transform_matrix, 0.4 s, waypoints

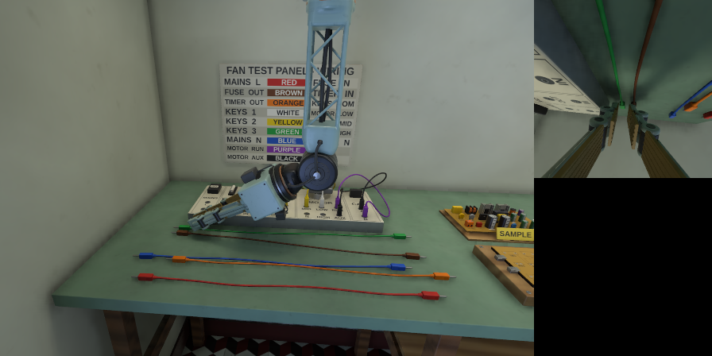R 587 -644 38, 86 -12 -50, 14 99 0, 20. Base. Camera 361 2 416, 8 -93 -36, -100 -8 1
matrix: -0.496 0.136 0.857 0.587 0.071 0.991 -0.116 -0.644 -0.865 0.003 -0.501 0.038; gripper: 0.020
base: 0.000 0.000 0.000

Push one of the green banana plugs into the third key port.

matrix: -0.496 0.138 0.857 0.612 0.071 0.990 -0.118 -0.647 -0.865 0.002 -0.501 0.034; gripper: 0.025
